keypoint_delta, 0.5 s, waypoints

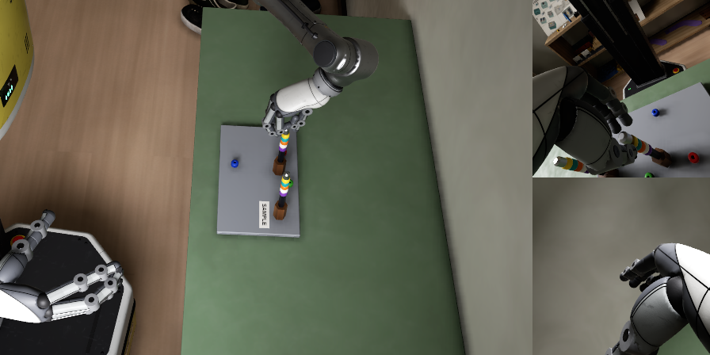R -166 886 532, 63 -7 77, 77 4 -63, 104, tips 9 -10 133, 25 112 135, 7 113 135, -11 113 131. L 153 1276 1077, 0 100 0, 98 0 21, 23, tips 15 -31 134, 26 -70 135, 7 -70 135, -11 -44 69. Base. Camera 1444, 7 80 59, 100 -9 0

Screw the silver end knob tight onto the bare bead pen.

R500500500500500500500500500 L500501500487500516513500484t500500500i500500500m500500500r500500501 B500500500
